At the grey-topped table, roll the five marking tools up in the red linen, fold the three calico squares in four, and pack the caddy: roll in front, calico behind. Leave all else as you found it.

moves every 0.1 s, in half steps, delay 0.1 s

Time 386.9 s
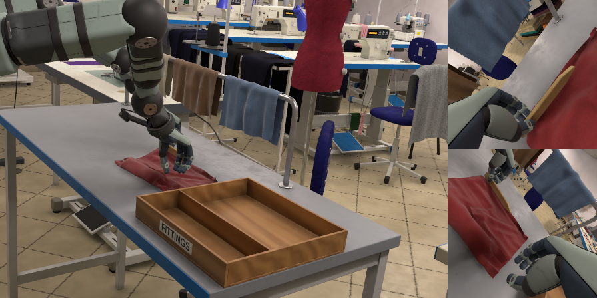C517 R482618578499600500572500570019t512524604i517555605m503555605r489555602e468524506 L475621644501600499413500450003t513467603i518451605m503451604r489452602e393536624

R514498523t501503500i500498500
R519496530t500500501i500499500
R524498539500502498500t500501500r500499500
R530498545t501505499i500497499m500497499r500498500
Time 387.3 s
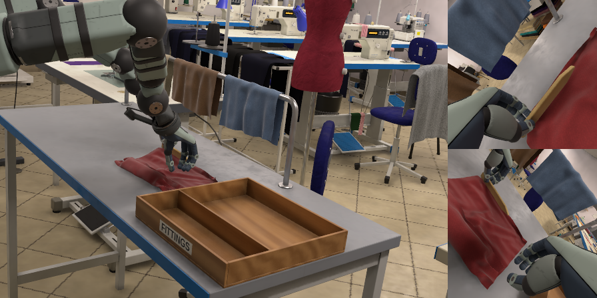C517 R486618584500600500572500570016t512525604i517554605m503554605r489554602e468525512 L475621644501600499413500450003t513467603i518451605m503451604r489452602e393536624

R529502549t500501500i501500500m500499500e494526544
R527508549t500505499i500498500m500499500
R527516549t500499501i500501501
R526516547r500499500
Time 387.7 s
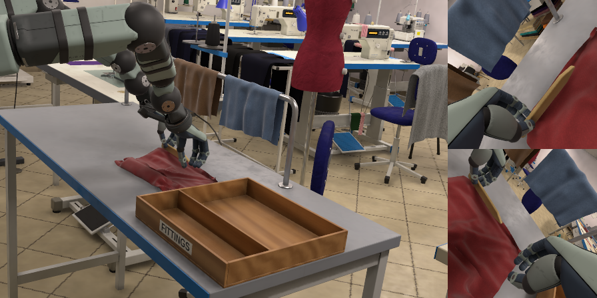C517 R493619594500600500572500569012t513528604i518553605m503553605r489552602e466531521 L475621644501600499413500450003t513467603i518451605m503451604r489452602e393535624

R520520540t500503499i500498499m500498499
R515524530t499500500i500498500m500499500 Lt500489496i499508497m500502500
R508528517t499500500m500498500
R501526508t500498501
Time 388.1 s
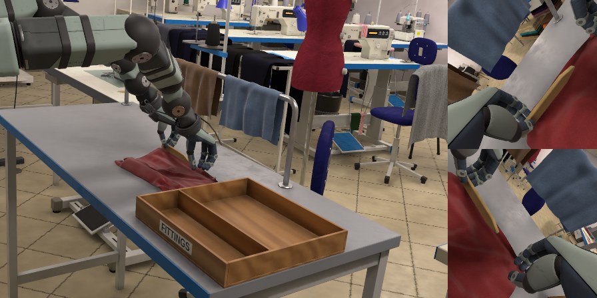C517 R498625603500600500572500569010t512529604i518551605m503552605r489552602e463537529 L475621644501600499413500450003t513467603i517451605m503451605r489452602e393535624

R500522502
R498516500
hold
R498500498
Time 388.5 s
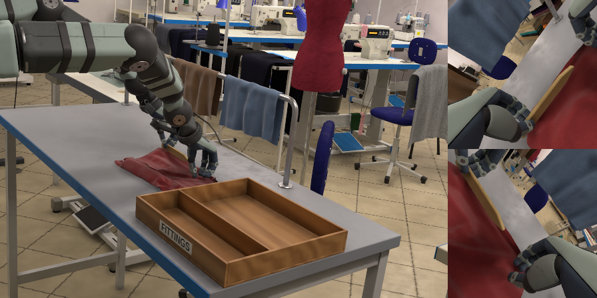C517 R498629603501600500572500569011t512527605i518551606m503551605r489552602e462540530 L475621644501600499413500450003t513467603i517451605m503451605r489452602e393535624

hold
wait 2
R498502500
R498506500
R496508498
